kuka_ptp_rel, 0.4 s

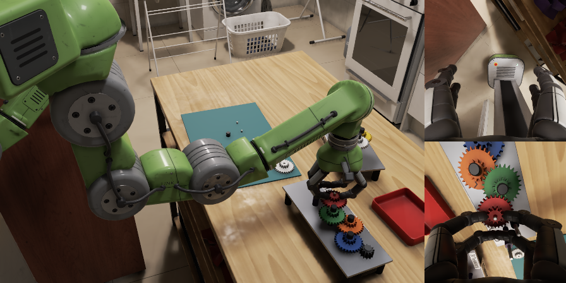R joints 43 2 64 46 123 144 -36, 425 -522 91, 0 -1 -100, -42 91 -1, 21, tips 18 -18 130, 18 19 130, -18 6 130, -18 -6 130. L joints -12 -49 85 82 105 165 -153, 363 138 106, 0 0 -100, 0 -100 0, 126, tips 18 74 147, 18 -74 147, -18 -74 147, -18 74 147. Torso joints 743. Base. Camera -285 -589 762, 70 37 -61, 44 -90 -4

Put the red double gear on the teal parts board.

R: PTP_REL {A1 -0.11, A2 0.02, A3 4.78, A4 -3.03, A5 -3.43, A6 4.14, A7 -3.29}
R: GRIP(6.1)
L: PTP_REL {A1 0.05, A2 -0.10, A3 -0.02, A4 0.15, A5 0.03, A6 -0.02, A7 -0.03}
